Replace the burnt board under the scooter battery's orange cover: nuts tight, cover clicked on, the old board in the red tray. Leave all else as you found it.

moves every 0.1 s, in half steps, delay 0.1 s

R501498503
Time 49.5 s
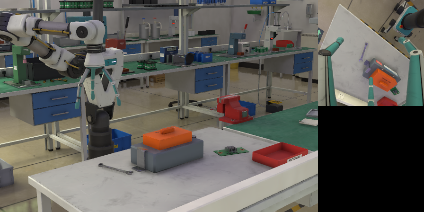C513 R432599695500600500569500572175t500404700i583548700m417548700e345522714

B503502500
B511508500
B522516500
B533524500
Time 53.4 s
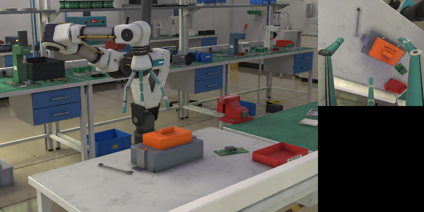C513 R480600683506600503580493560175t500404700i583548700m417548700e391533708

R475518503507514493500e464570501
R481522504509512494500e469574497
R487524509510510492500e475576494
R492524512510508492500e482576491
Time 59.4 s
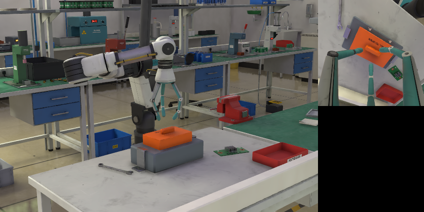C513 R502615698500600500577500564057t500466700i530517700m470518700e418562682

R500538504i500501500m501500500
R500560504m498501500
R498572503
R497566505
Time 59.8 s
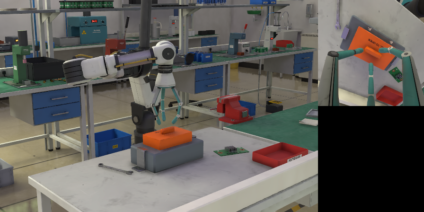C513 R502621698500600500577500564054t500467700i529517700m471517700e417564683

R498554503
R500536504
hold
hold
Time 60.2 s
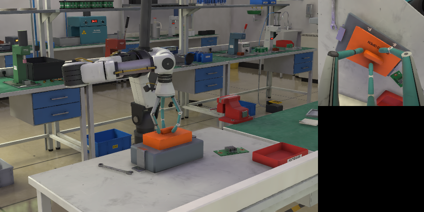C513 R502630699500600500577500564054t500467700i529517700m471517699e416567683

Rt500502500i499499500m501500500
Rt500506500i496497500m504498500
hold
Rt500506500i495497500m504498500
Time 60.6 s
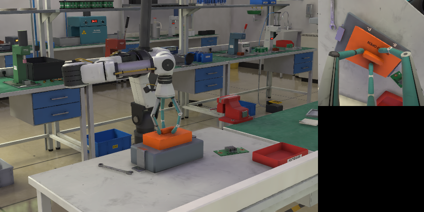C513 R502631699500600500577500564049t500470700i527515700m473516699e416567683

Rt500500499i495497500m504498500
Ri495498500m504498500
Ri495497500m504498500
Ri496497500m504498500
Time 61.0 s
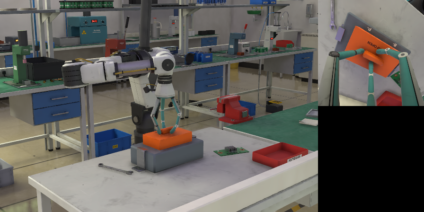C513 R502631699500600500577500564039t500470699i520512700m478513699e415567683

Rt500499500i496497500m504498500
Ri496498500m504497500
Ri495498500m504497500
Ri495498500m504498500
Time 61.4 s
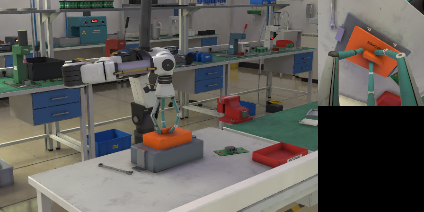C513 R502631699500600500577500564032t500469699i515508700m483510699e416567683

Ri496497500m504498500
Ri496497500m500501500
Rt500505499i493496497m508496497
Rt500512497i484491493m516491494
Rt500514497i482490492m519489493
Rt500516496i479488490m522488491
Rt500519495i475487488m526486489
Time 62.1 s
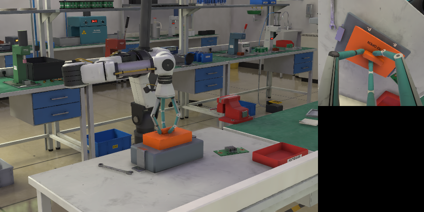C513 R502631699500600500577500564025t500472698i510505699m485508699e415567683

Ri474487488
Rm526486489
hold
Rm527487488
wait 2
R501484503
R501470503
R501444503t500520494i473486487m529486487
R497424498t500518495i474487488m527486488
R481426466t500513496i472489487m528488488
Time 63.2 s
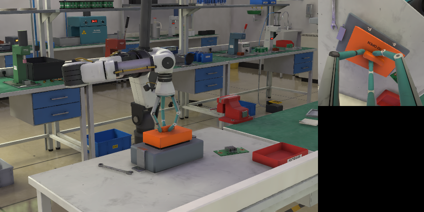C513 R502627699500600500577500564021t500477697i511504699m486507699e416566683

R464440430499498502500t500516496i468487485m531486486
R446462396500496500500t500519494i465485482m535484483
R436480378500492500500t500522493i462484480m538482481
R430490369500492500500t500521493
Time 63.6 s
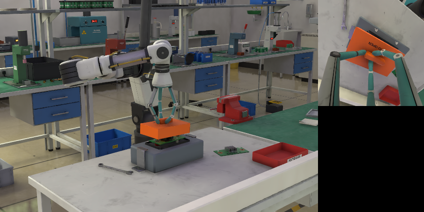C513 R498618690500600500576500565021t500477697i511504699m486507699e412565685

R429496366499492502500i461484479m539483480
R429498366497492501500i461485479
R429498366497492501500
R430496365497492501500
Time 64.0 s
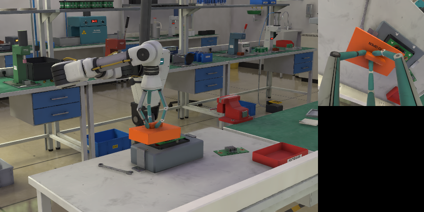C513 R487617669500600501573499568020t500478697i511505699m486508699e404567689

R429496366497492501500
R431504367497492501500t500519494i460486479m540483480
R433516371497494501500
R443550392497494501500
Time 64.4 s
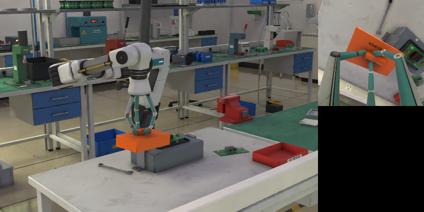C513 R476617647500600501570499571020t500478696i510505699m486508699e402568690

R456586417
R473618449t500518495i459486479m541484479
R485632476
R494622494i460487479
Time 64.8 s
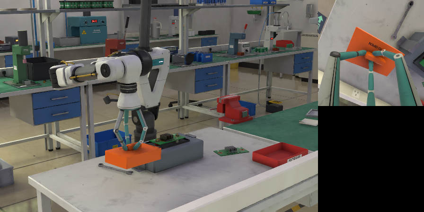C513 R468628632500600501568499573020t500478696i510505699m486508699e402570690

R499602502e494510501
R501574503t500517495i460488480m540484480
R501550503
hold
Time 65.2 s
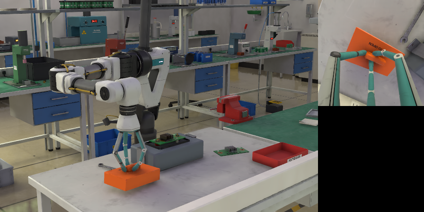C513 R468647630500600500568500573020t500479697i510506699m486509699e401572690

R500510504
R500502504t500516496i460489480m540485480
hold
hold
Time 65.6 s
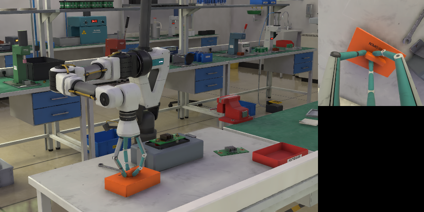C513 R468650630500600500568500573020t500478697i510506699m486508699e401572690

hold
Rt500511497i471488487m531488487
Rt500504499i489497497m511496497
Rt500499500i500501500m499500500
Ri501501500m499501500
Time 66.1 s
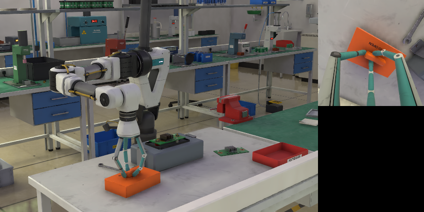C513 R468650630500600500568500573023t500477698i512506699m485509699e401572690

Rt500499500i501501500m499501500
Rt500498500i501501500m499501500
Rt500494500i506504499m494504499
Rt500487501i516510500m487508500
Rt500485501i518511500m486508500
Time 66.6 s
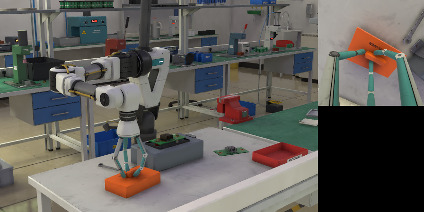C513 R468650630500600500568500573040t500469698i520511699m478513699e401572690

Rt500490501
Rt500497501
Rt500502500
R501494503t500503500
R501474503
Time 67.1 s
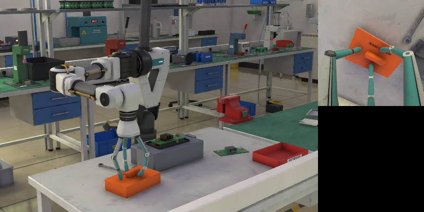C513 R468650630500600500568500573062t500462699i532518699m468519699e401572690

R501450503
R501416506
R502392511t500502500i498499500m502499500
R512388534t500508500i493496500m507496500
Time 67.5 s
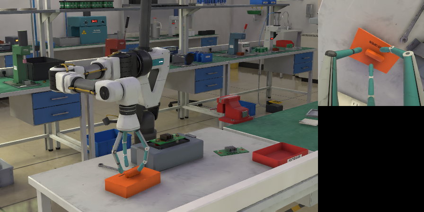C513 R468643630500600500568500573062t500462699i532518699m468519699e401572690

R525402561500502500500t500511500i490494500m510494500
R536436592502506501500t500511500i490494500m510494500
R546466613502508501500t500511500i490494500m510494500
R550490625502508501500t500501500i498499500m501499500
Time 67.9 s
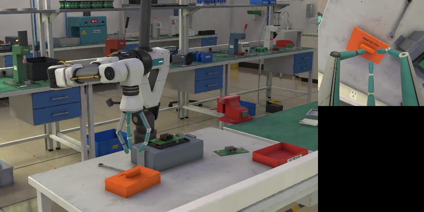C513 R472629640500600499569500572037t500475699i522512699m479512699e400570691

R554500630500508500500t500505499i493496498m506496498
R553504632500508500500t500503500i497499500m503498500
R553504632503508499500t500503501i497498501m503498501
R553504632503508499500t500503501i499500501
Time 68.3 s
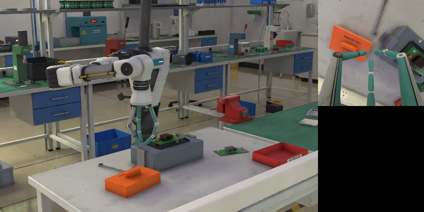C513 R480629659500600499572501569024t500481699i515509699m485509699e398570692

R553506632503508499500t500503499i496498499m504498499
R553506629503508499500t500502500i499500500m501500500
R549504620
R540502600503506499500
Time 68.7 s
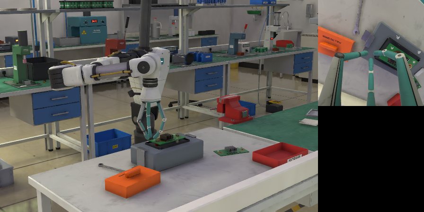C513 R489630681500600499576501565020t500483699i514508699m486508699e402570690

R531502577i501500500
R518500550500504500500
R509500527
hold
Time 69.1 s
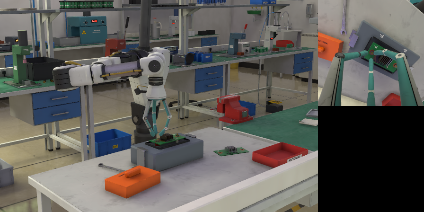C513 R493631691500600500577500564021t500483700i515508699m486509699e405570688

Re491486503
hold
hold
hold
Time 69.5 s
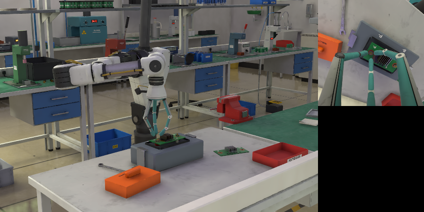C513 R493631691500600499577500564021t500483700i515508699m486509699e406569688

hold
hold
R501512503
R502528501
R502538501
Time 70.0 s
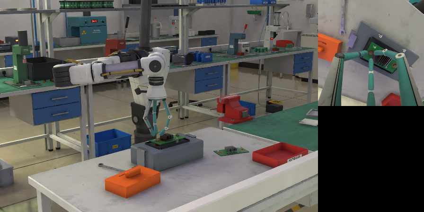C513 R493631691500600500577500564021t500483700i515508699m486509699e405568688

R502536501
R501524503
hold
R501504503
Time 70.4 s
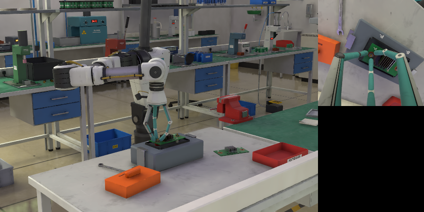C513 R493637691500600500577500564021t500483700i515508699m486509699e405570688

Rt500503500i498499500m502498500
Rt500505500i496498500m504497500
Rt500505500
R501500503500498500500t500501500i496498500m504498500
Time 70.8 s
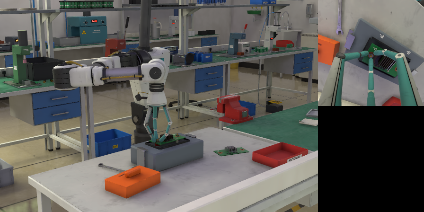C513 R493637691500600500577500564017t500486700i513507699m487507699e405570688

R501500503500490500500i496498500m500500501
R501500503500454500500i496498500m499500500
R501500503500412500500t500504499i498499499m503499499
R501500503500376500500t500507498i494496497m508496497
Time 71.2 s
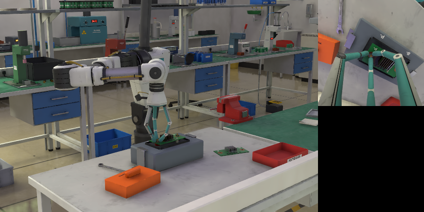C513 R493637691500600500573500568013t500486700i510506700m489506700e405570688

R501500503500358500500t500506498
R501500503500350500500
R501500503500350500500m507498498e494498501
R501500503500350500500i494496498
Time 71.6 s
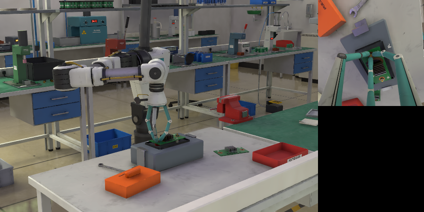C513 R493637691500600500512500599010t500489699i509506699m490505699e405571688

R501500503500350500500
R501500503500350500500
R500500504498350499500
R500500504498350499500
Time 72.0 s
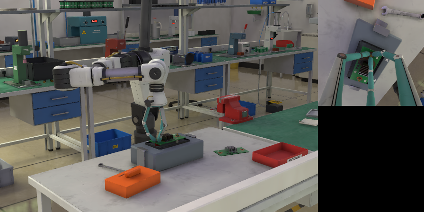C513 R494637691500600500437500577010t500489699i509506699m490505699e405570688

R500500504498350499500e495500504
R500500504499350502500
R500500504499350502500
R501500503500350500500
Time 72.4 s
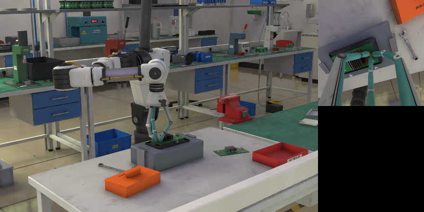C513 R494637691500600500400500498009t500489699i509506699m490505699e405570688

R501500503500350500500
R500500504500350500500e493498503
R500500504500350500500
R500500504500350500500
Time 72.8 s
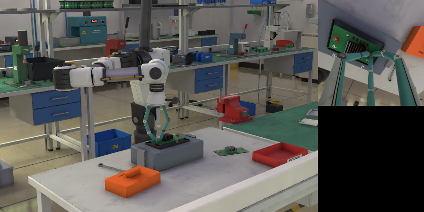C513 R494637691500600500426500433009t500489699i509506699m490505699e405571688

R498500503500350500500
R498500503500350500500
R498500503500350500500
R501500503500350500500
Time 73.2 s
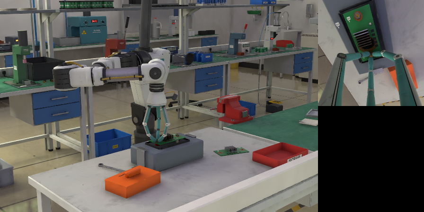C513 R494637691500600500497500400010t500489699i509506699m490505699e405570688

R501500503499350502500e497500501
R501500503499348502500
R501500503499356502500
R498500503500394500500
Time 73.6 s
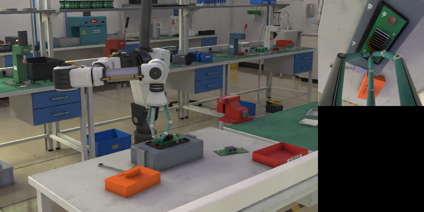C513 R494637691500600500570500429010t500489699i509506699m490505699e405571688

hold
hold
R501500503500492500500
hold
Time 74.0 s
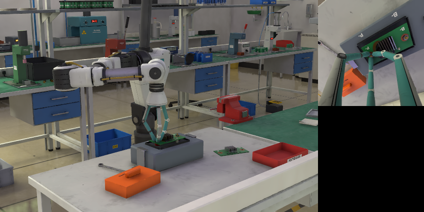C513 R493637691500600500595500467010t500489699i509506699m490505699e405571688

hold
Rt500503499i496496498m505499498
R501500503500508500500t500501500i499499500m502500500
R499500502500546500500t500499500i501500500m499500500
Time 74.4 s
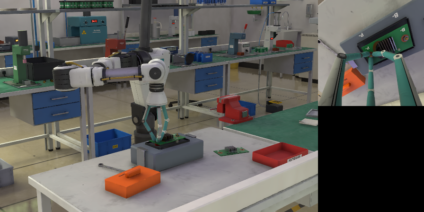C513 R494637691500600500595500469010t500489699i509506699m490505699e405571688

R499500502500590500500t500499500i501501500m499500500
R499500502500626500500t500498500i502501500m498501500e493496503
R501500503500644500500t500497500i502502500m497501500
R501500503500650500500t500496500i502503500m496501500
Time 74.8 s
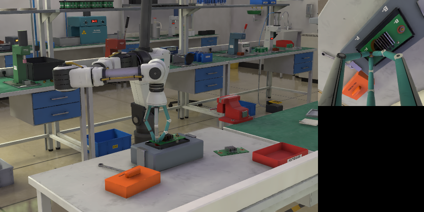C513 R493637691500600500572500431013t500487699i512506699m489507699e405570688

R501500503500652500500
R500498504500652500500t500498500i501503500
R500498504500652500500i501502501m498501501
R501498503500652500500
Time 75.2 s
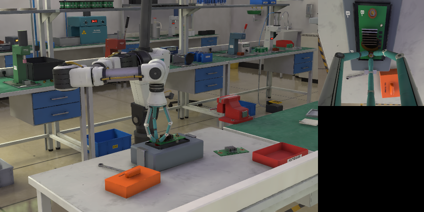C513 R493637691500600500510500400018t500484699i513508699m486508699e405570688

R501498503500650500500t500499501i501500501e496498502
R501500503500650500500i502500501
R501500503500650500500
R501500503500650500500
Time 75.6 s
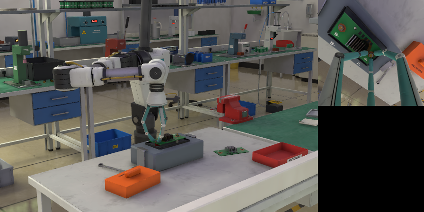C513 R493637691500600500434500425021t500483699i514508699m485508699e405570688

R499500502500650500500
R499500502500650500500
R499500502500650500500e493498503
R500500504500650500500
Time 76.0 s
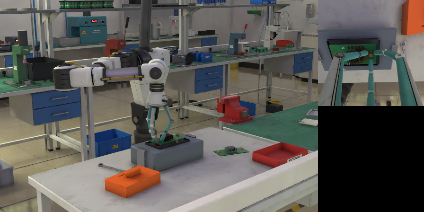C513 R493637691500600500400500506021t500483700i514507699m485508699e405571688

R501500503500650500500i501502501
R501500503500650500500i501501500
R501500503500650500500i500500499m499500501
R501500503500650500500i498499499
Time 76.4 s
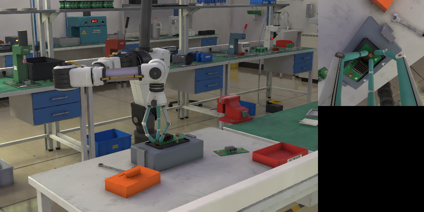C513 R493637691500600500435500576023t500483699i518509700m486509699e405570688

R501500503500650500500i495500499e496498502
R501500506500650500500
R501500506500650500500i491503499
R503500507500650500500i489508499
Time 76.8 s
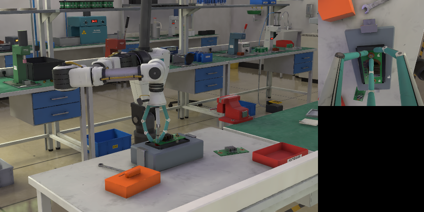C513 R493637691500600500511500599024t500483700i522499700m487510699e405570688

R505500508502644501500t500503500i488510499m501497500
R506500506501606498500t500505500i487511501m498498501
R502500504500562500500t500505500i496499500
Rt500501500i497497501
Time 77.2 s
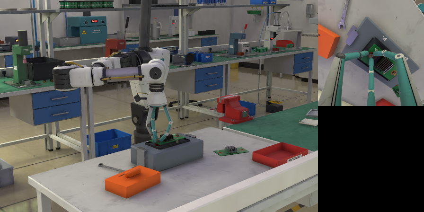C513 R494637691500600500569500572016t500484700i510507699m488508699e406570688

R501500503500500500500t500504498i498498499m503497499
R502500501500456500500t500507497i494496497m507495497
R500500500500410500500e493496503
R502498501500374500500i495496498
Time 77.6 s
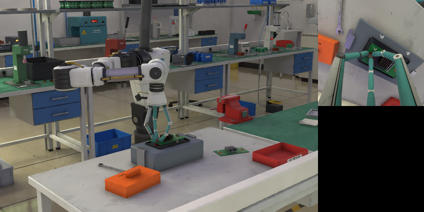C513 R493637691500600500570500572013t500485700i508506699m489506699e405571688

R502498501500356500500
R503498502500350500500
R505498503500348500500
R507498504501346498500
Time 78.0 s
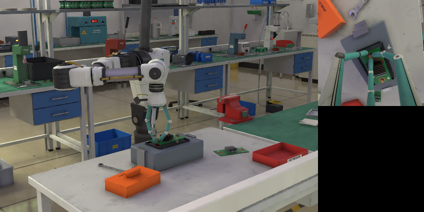C513 R493637691499600500514500599016t500482700i507506698m486507699e405570688

R511500509501346498500
R517500511502344497500e494498501
R518500516501342498500e496496502
R523500524502340497500
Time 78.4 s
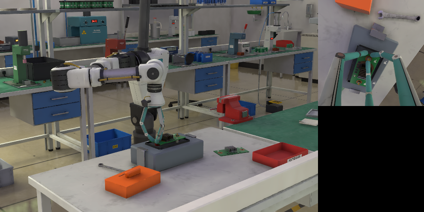C513 R490637688499600500440499580020t500483700i504502697m472502699e405570688

R524500532501338498500
R509498515498342499500m510499499
R498498506498344499500t500505499m501496500
R497500501501346498500i491495497m498497501
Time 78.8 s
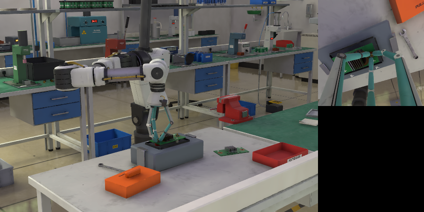C513 R494637692499600500400499499010t500491698i512507700m491505698e407570687

R497500501501346498500i492493497m498499501
R499500502500348500500t501503499i494492497e490500505
R498500503500348500500i494492497
R498500503500350500500t501503499
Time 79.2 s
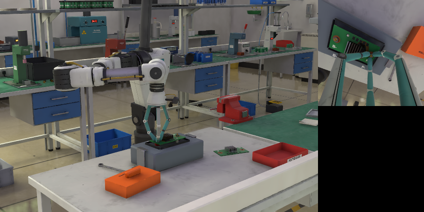C513 R494637691500600500433500426010t500489699i509507699m488503699e405570688

R499500502500350500500
R499500502500350500500
R499500502500350500500t501505499i495493498
R498500503499350502500e494498501
